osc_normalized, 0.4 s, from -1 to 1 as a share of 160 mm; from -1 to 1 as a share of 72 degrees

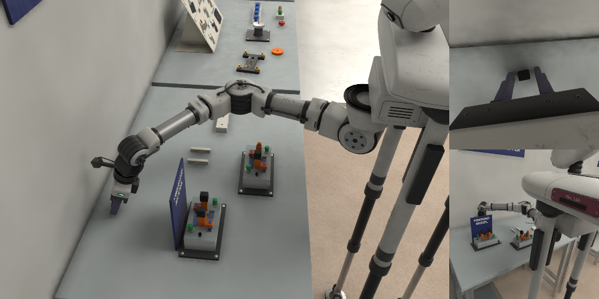R 911 202 19, 36 9 -93, 26 -96 1, 42. Base. Camera 420 970 952, 16 -75 -64, -98 -20 0

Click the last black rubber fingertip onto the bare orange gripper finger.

[0.000, 0.000, 0.000, 0.000, 0.000, 0.000, 1.00, 0.000, 0.000, 0.000]
